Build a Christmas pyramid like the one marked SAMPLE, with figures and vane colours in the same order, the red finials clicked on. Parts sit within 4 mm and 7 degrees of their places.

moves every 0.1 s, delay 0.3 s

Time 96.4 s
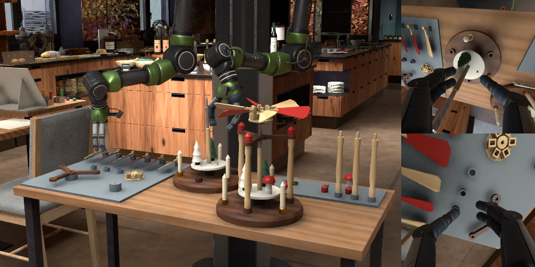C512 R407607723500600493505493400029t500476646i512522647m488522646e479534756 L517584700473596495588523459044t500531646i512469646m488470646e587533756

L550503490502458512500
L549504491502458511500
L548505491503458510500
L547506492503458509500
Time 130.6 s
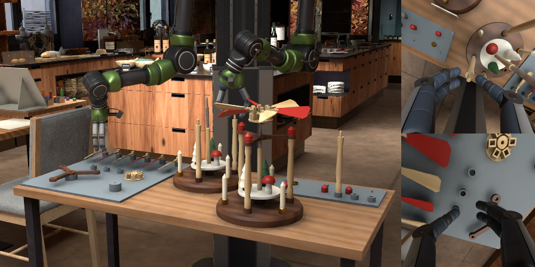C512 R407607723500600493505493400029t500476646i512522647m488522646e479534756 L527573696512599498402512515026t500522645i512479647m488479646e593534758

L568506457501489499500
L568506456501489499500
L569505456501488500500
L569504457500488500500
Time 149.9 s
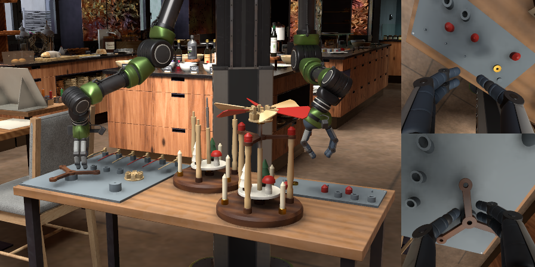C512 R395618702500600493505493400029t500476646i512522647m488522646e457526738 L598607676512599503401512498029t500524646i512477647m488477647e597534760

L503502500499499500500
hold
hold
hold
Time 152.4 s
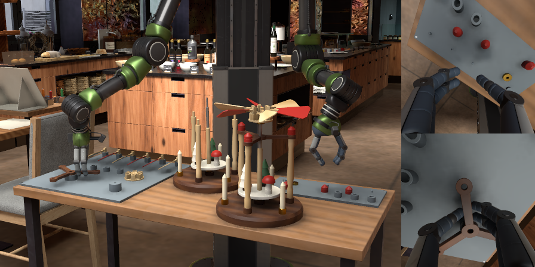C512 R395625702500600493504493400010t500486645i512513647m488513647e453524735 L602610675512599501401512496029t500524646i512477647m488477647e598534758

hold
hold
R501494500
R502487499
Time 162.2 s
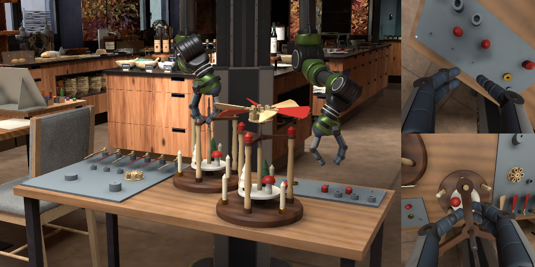C512 R501577684491599506409489541010t500486644i512513646m488513646e486533773 L602610675512599501401512496029t500524646i512477647m488477647e598534758

hold
hold
Rt500518493i500482492m500481491 L503502494
R500499502t500508497i500492497m500492496 L507505486
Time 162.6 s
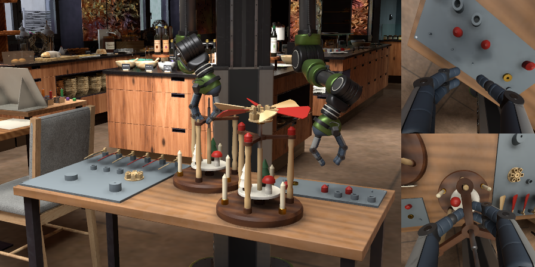C512 R501577684491599506409489541010t500486644i512513646m488513646e486533773 L602610675512599501401512496029t500524646i512477647m488477647e598534758

Rt500499500i500501500m500501500 L514508472
R500498501t500499500i500502500m500502500 L520511462
Rt500498500i500503500m500503500 L524513457
R500496501t500497500i500503500m500503500 L524515459499500500500
R500490501t500492500i500508500m500507500 L518517471
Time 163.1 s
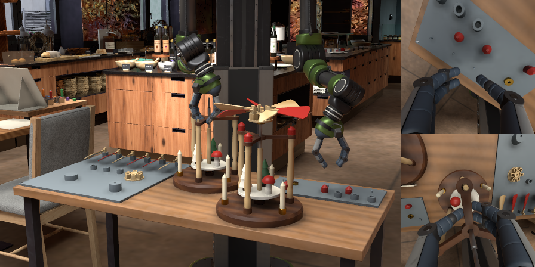C512 R501577684491599506409489541012t500485645i512513646m488514646e486533773 L604612671512599501401512497029t500524646i512477647m488477647e599533753

R498482502t500494500i500507500 L511516483
R489473503499501501500i500505500 L505511494
R477468506498502502500 L502505498499500499500
R457473510497503503500
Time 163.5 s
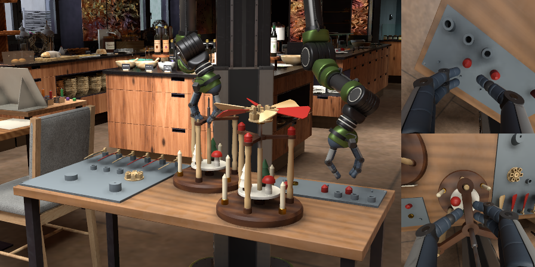C512 R501575684491599506409489541023t500479645i512519647m488519646e486533773 L612618656512599501401512496029t500524646i512477647m488477647e604529735

R439481514497504505500 L499500501
R426489517496506506500
R421491518495507507500
R420492519494507507500t500499500
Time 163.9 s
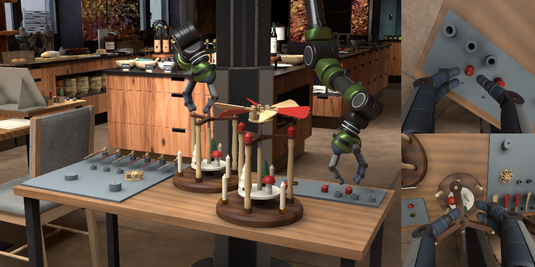C512 R492566686489599504411488543028t500477645i512523647m488523646e488533774 L613620655512599500401512496029t500524646i512477647m488477647e604529733

R420491520493508507500
R420491522493508508500
R420490524492508509500
R421490526491507510500
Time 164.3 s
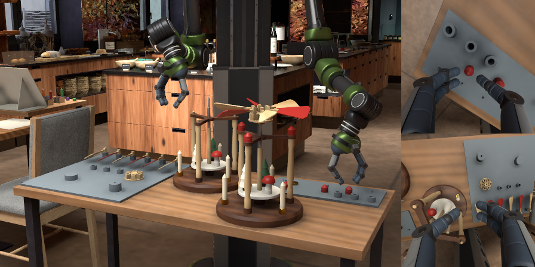C512 R469563690483599499414486550029t500477645i512523647m488523646e492533776 L613620655512599500401512496029t500524646i512477647m488477647e604529733

R423490528491507510500
R430491527491506509500
R439492525492506509500
R453493520494504507500
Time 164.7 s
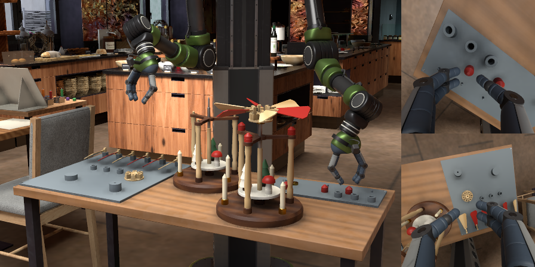C512 R440560698474596491421484559030t500476645i512523647m488523646e497533771 L613620655512599500401512496029t500524646i512477647m488477647e604529733

R466495515496503506500
R480497509
hold
hold
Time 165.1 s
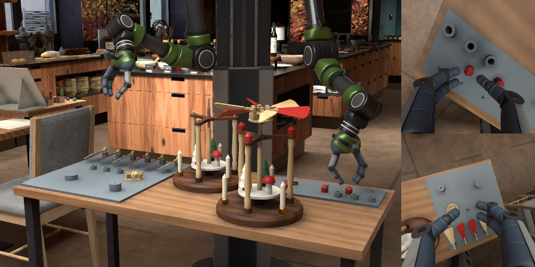C512 R422557705466593485426484565030t500476645i512523647m488523646e496533767 L613620655512599500401512496029t500524646i512477647m488477647e604529733

R499499502
hold
hold
R500499501499500500500 L500504500
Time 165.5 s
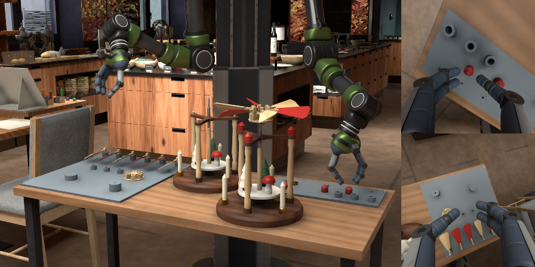C512 R417556707463591484427482566030t500476645i512523647m488523646e496533766 L613620655512599500401512496029t500524646i512477647m488477647e604529733

L500510500t500499500i500501500m500501500
L500514499t500496499i500503499m500503499
L500516499500500501500t500499500i500501500m500501500
R500500501 L500515500m500501500
L501512501
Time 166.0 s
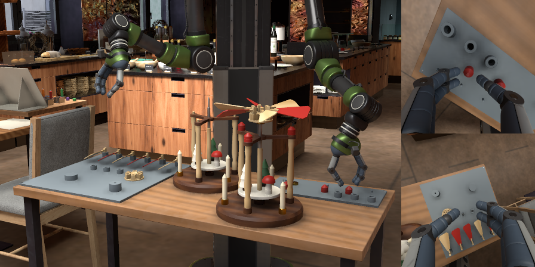C512 R417556707463591483427483566030t500476645i512523647m488523646e496533766 L613623655512599500401512496027t500523645i512478647m488478647e605528732

L501507501500500500500
hold
hold
Lt500496500i500504500m500504500
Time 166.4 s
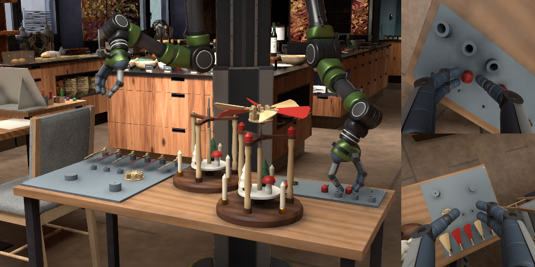C512 R417556707463591483427483566030t500476645i512523647m488523646e496533766 L613627655512599500401512496026t500522645i512478647m488479646e605527729

Lt500492500i500508500m500507500
Lt500493498i500505499m500505499
Lt500485494i500512496m500512496
L500500501t500477488i500519492m500518492
Lt500477489i500519492m500519492
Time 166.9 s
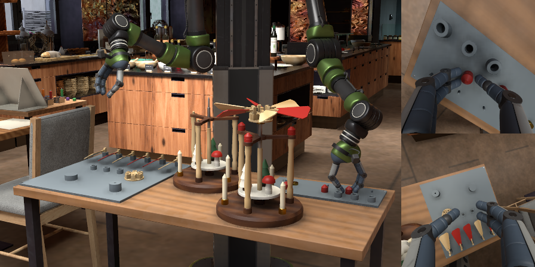C512 R417556707463591483427483566030t500476645i512523647m488523646e496533766 L613627655512599500401512496020t500519645i512481647m488482647e606527728

Lt500479490m500519492
Lt500480490
hold
hold
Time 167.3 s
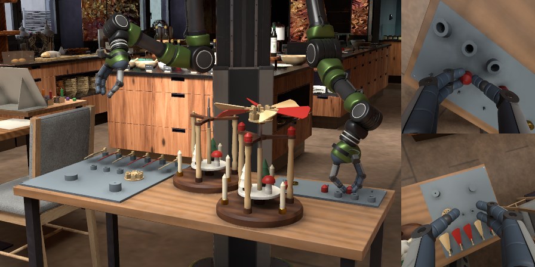C512 R417556707463591483427483566030t500476645i512523647m488523646e496533766 L613628655512599500401512496010t500513643i512486645m488485645e606527728

L500494501
L498487501
L491476504500501500500
L481467507501503500500
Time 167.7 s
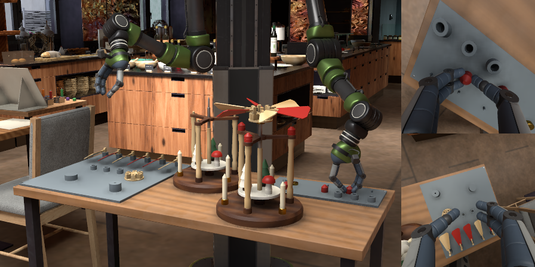C512 R417556707463591483427483566030t500476645i512523647m488523646e496533766 L613628655512599500401512496009t500513643i512486646m488486645e606527728

L466460513501505500500
L453456520502507500500
L444455525502509499500
L440454528502509499500
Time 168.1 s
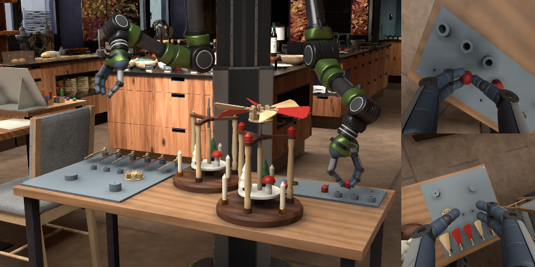C512 R417556707463591483427483566030t500476645i512523647m488523646e496533766 L610621656512599501401512498010t500513643i512486646m488486646e604529733

L439454529501509499500
L438454530501509500500
L439455532500509500500t500481491i500518492
L439455533500509500500
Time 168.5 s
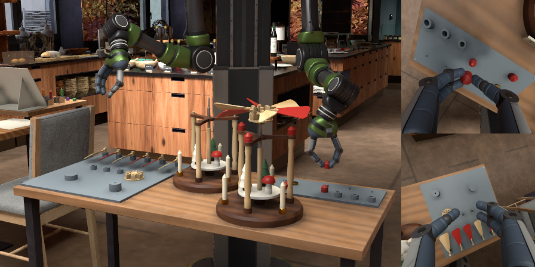C512 R417556707463591483427483566030t500476645i512523647m488523646e496533766 L591605664513599501401513508010t500513643i512486646m488486646e597533748

L440455535500509500500
L440456536500509500500
L440457536500509501500
L438459535500509501500
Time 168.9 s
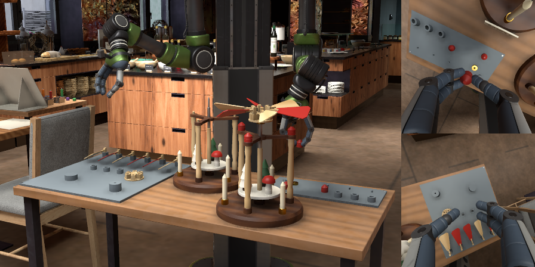C512 R417556707463591483427483566030t500476645i512523647m488523646e496533766 L573592672514599499402514517010t500513643i512486645m488486646e596534755

L436462532500510502500
L434465530500510502500
L438472527500509502500
L445480525500507502500
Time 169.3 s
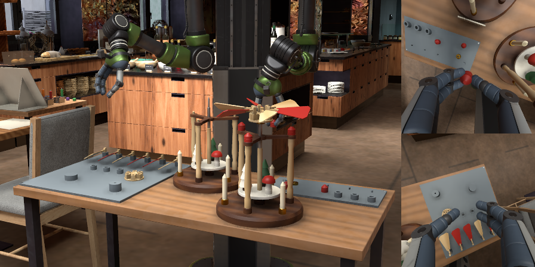C512 R416556707463591483427483566030t500476645i512523647m488523646e496533766 L551576685514599497405515528010t500513643i512486645m488486646e595534758

L459492521501505502500
L473501515501504502500
L486505509m500520491
hold
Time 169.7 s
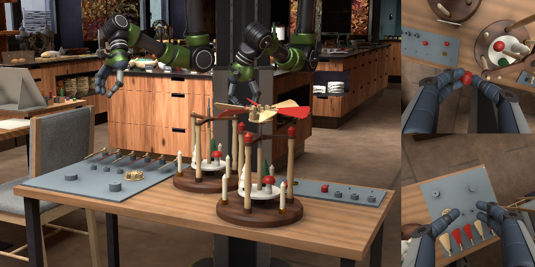C512 R416556707463591483427483566030t500476645i512523647m488523646e496533766 L533568693513599495408514536010t500513643i512486645m488486646e591534756

hold
hold
hold
L499500502498500500500
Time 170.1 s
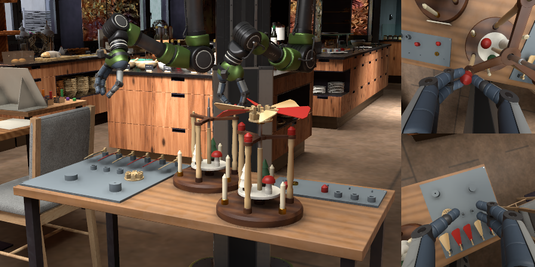C512 R416557707463591483427483566030t500476645i512523647m488523646e496533766 L526568696512599496409512540010t500513643i512486645m488486646e590533755

L498500503497500499500
L499500503
L500500503499500499500
hold
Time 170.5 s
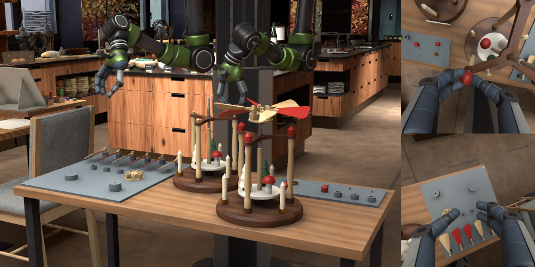C512 R416557707463591483427483566030t500476645i512523647m488523646e496533766 L525569696511599495409512540010t500513643i512486645m488486646e590533755

hold
L501500501
hold
hold
L501500501500500499500
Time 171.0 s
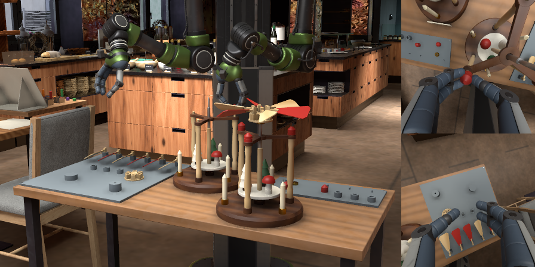C512 R416556707463591483427483566030t500476645i512523647m488523646e496533766 L525569697513599494409514540010t500513643i512486645m488486646e590533755

L502502500500500498500
L502503500t500482492
L502504500
L501504501
L501505501
L501505502
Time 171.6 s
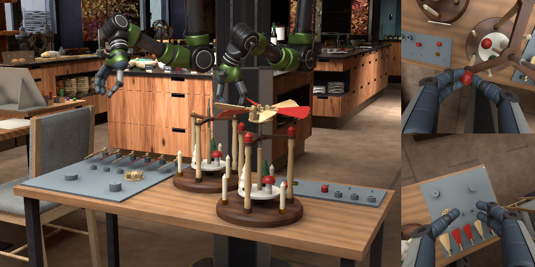C512 R416556707463591483427483566030t500476645i512523647m488523646e496533766 L525570696514599494409515540010t500513643i512486645m488486646e590533755

L501506502
L501506501
L501506501
L501505501
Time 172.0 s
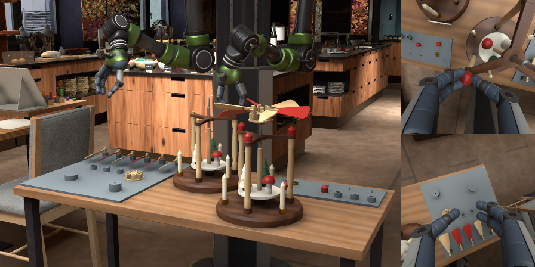C512 R416556707463591483427483566030t500476645i512523647m488523646e496533766 L525571696514599494409516539010t500514644i512487645m488486646e590533755

hold
L501499501
hold
hold
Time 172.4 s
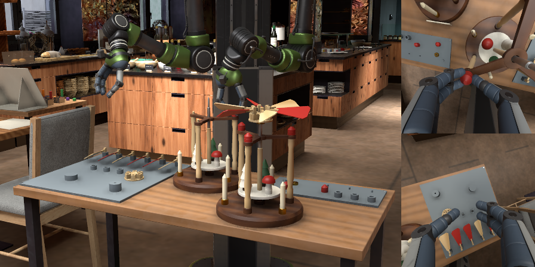C512 R416556707463591483427483566030t500476645i512523647m488523646e496533766 L525573696514599494409516539010t500514644i512486645m488486646e590533755

hold
hold
hold
L501501502
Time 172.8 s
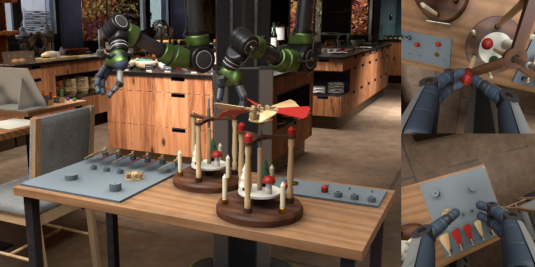C512 R416557707463591483427483566030t500476645i512523647m488523646e496533766 L525573696514599494409516540010t500514644i512487645m488486646e590533755

L501503502
L501505503
L501507503501500499500
L502509502
L502511502
L502513501
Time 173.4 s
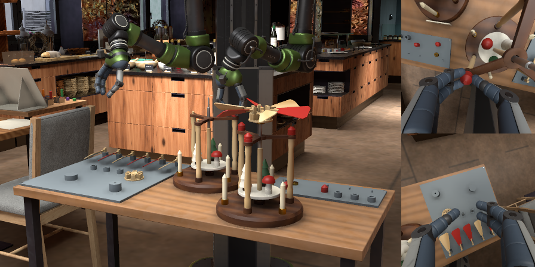C512 R416556707463591483427483566030t500476645i512523647m488523646e496533766 L525573697514599493409516539010t500514644i512487645m488486645e590533755

L502515502t500480490i500517493m500518493
L501500501500500500500
L502499501
hold
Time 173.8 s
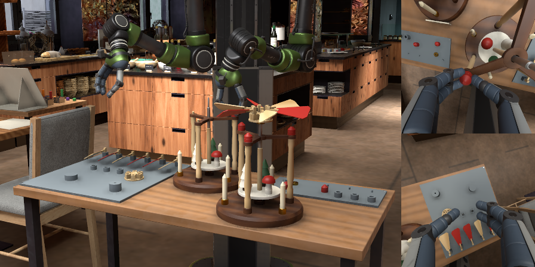C512 R416556708463591483427483566030t500476645i512523647m488523646e496533766 L525573697514599494409516539010t500512643i512486645m488485645e590533755

hold
hold
hold
L502500502t500487494i500512495m500512495
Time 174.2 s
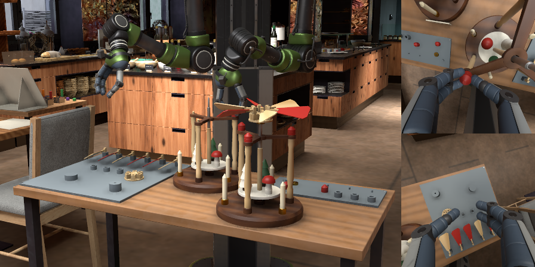C512 R416557707463591483427483566030t500476645i512523647m488523646e496534766 L525573696515599494410516540010t500512643i512485645m488485646e590534755

L502499502t500497499i500503499m500503499
Lt500501500i500499500m500499500
Lt500502500i500498500m500498500
L501498501t500503500i500497500m500497500
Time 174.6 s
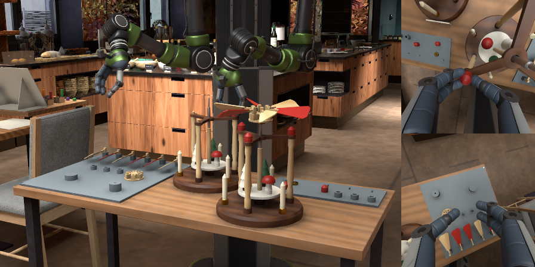C512 R416556707463591483427483566030t500476645i512523647m488523646e496533766 L525573697515599494410516540011t500513643i512485645m488485646e590533755

L501497501t500503500i500496500m500497500
L501490501m500497500
L503482500t500502500m500497500
L511474497500498500500t500504501i500498500
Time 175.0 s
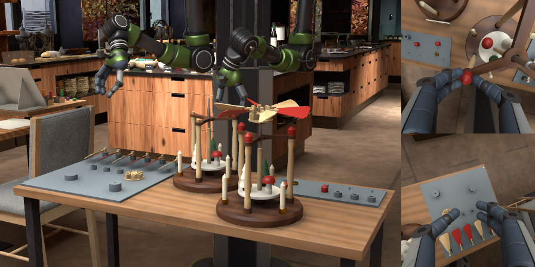C512 R416556707463591483427483566030t500476645i512523647m488523646e496533766 L525573697515599494410516540017t500516643i512482646m488482646e590533756

L522472492501496500500t500505502i500498501
L541483485501493501500i500498501m500499501
L558498479501491501500t500503501
L567517475501489501500i500499500m500499500
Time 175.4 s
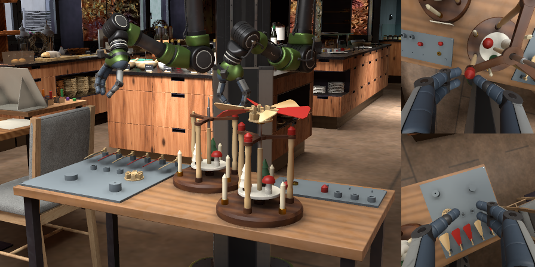C512 R416556707463591483427483566030t500476645i512523647m488523646e496533766 L528566696514599494409515538024t500520644i512479646m488479646e590533755

L567531471501488501500
L562543469501489501500
L558550469501489501500
L555555470501490500500
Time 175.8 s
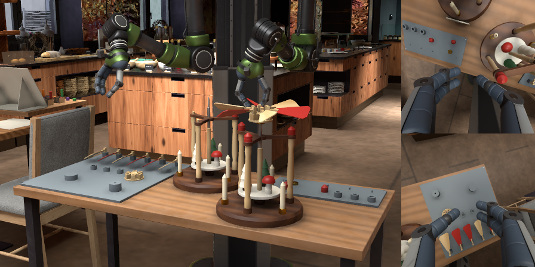C512 R416556707463591483427483566030t500476645i512523647m488523646e496533766 L545567689513599497405513529028t500523645i512478647m488478647e593534757

L554558472501490500500
L554559473500490500500
L555558474499490500500
L554557472498490500500
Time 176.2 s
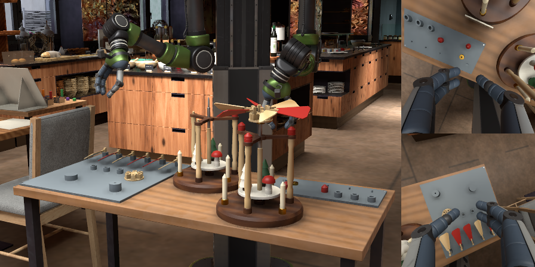C512 R416556707463591483427483566030t500476645i512523647m488523646e496533766 L564583678512599501402511517028t500523645i512478646m488478646e596534758

L553554471498490500500
L547550472497491499500
L540545476497492498500
L528537483
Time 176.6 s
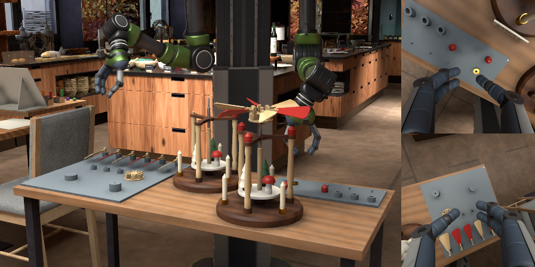C512 R417556707463591483427483566030t500476645i512523647m488523646e496533766 L582603669511599503401510506028t500523645i512478646m488478646e596533753

L518529490498497499500
L509518496
hold
hold
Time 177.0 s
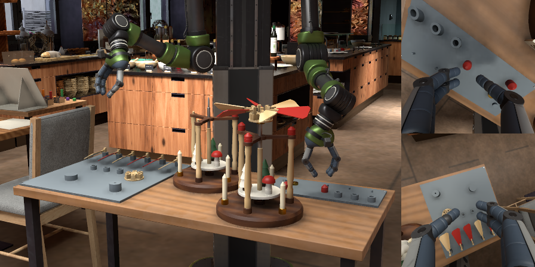C512 R417556707463591483427483566030t500476645i512523647m488523646e496533766 L594617661511599502401511497028t500523645i512478646m488478646e598532743

hold
hold
hold
L499504500
L498509500500500499500
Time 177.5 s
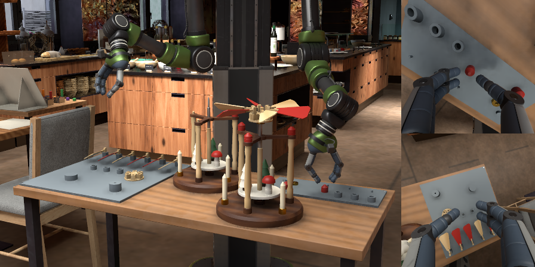C512 R417556707463591483427483566030t500476645i512523647m488523646e496533766 L595620660512599501401512496028t500523645i512478646m488478646e599531741

L498513500t500497499i500503499m500502499
L498515500t500499500i500501500m500501500
L499514500t500496499i500504499m500503499
L500512501t500491497i500507498m500507498
L500507500t500501501i500499501m500499501
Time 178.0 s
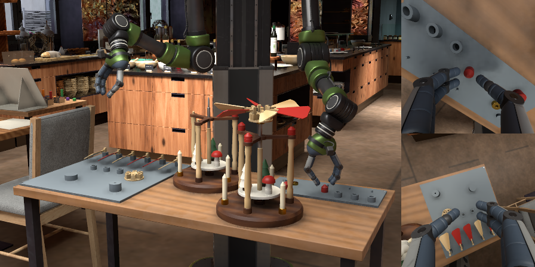C512 R417556707463591483427483566030t500476645i512523647m488523646e496533766 L595624660512599501401512496026t500522645i512479646m488478646e599531738

Lm500498501
L500501501
Lt500497501i500504501m500503501
Li500506500m500510501
